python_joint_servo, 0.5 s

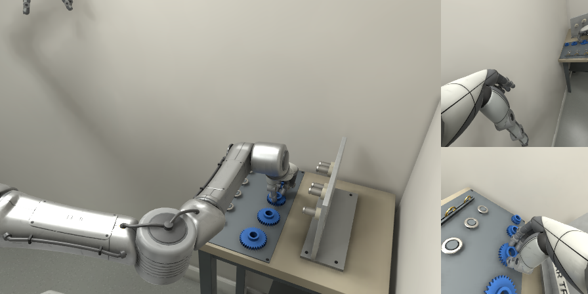R joints 63 49 -60 76 70 -51 14, 812 -257 26, 0 0 -100, 89 45 0, 21, tips 16 32 133, 26 69 135, 6 68 135, -11 44 65. L joints 34 99 29 127 110 -105 51, 396 405 450, 0 0 -100, -100 0 0, 104, tips 9 10 133, 25 -112 135, 6 -113 135, -11 -113 131. Torso joints 679. Base. Camera 280 -862 758, 40 71 -58, 87 -49 0
right.servo_j([1.104, 0.854, -1.055, 1.332, 1.221, -0.892, 0.242])
right.gripper.move(0.021)
right.move_thumb(0.016, 0.032, 0.133)
right.move_index(0.026, 0.069, 0.135)
right.move_middle(0.006, 0.068, 0.135)
right.move_ring(-0.011, 0.044, 0.065)
left.servo_j([0.590, 1.733, 0.503, 2.225, 1.920, -1.839, 0.898])
left.gripper.move(0.104)
left.move_thumb(0.009, 0.010, 0.133)
left.move_index(0.025, -0.112, 0.135)
left.move_middle(0.006, -0.113, 0.135)
left.move_ring(-0.011, -0.113, 0.131)
torso.move(0.679)
base.move(0.000, 0.000, 0.000)

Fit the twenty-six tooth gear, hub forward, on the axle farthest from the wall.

right.servo_j([1.130, 0.915, -1.137, 1.522, 0.924, -0.983, 0.349])
right.gripper.move(0.006)
right.move_thumb(0.017, 0.052, 0.127)
right.move_index(0.025, 0.059, 0.132)
right.move_middle(0.006, 0.059, 0.132)
right.move_ring(-0.011, 0.046, 0.060)
left.servo_j([0.590, 1.733, 0.505, 2.225, 1.921, -1.840, 0.899])
